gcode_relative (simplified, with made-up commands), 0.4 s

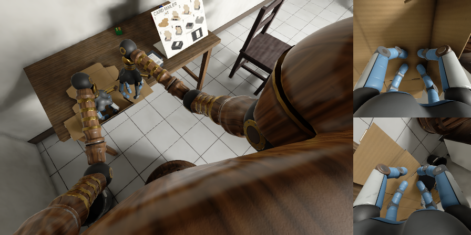R 680 -33 848, -20 27 -94, -17 94 31, 43, tips 0 -31 179, 31 0 179, 0 32 180, -31 -1 179. L 657 141 818, 1 0 -100, -59 -81 0, 44, tips 0 34 178, 30 0 176, 1 -29 175, -33 0 177. Base. Camera 89 -29 1632, 37 -20 -91, -47 -88 0

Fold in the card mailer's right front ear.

T1 G91 G1 X-6.1 Y-35.8 Z11.6 A-5.1 B-0.5 C-8.9 S43.2
T1 M100 (middle) -0.1 -0.3 -1.2
T2 G91 G1 X0.0 Y0.0 Z0.0 A0.0 B0.0 C0.0 S52.5
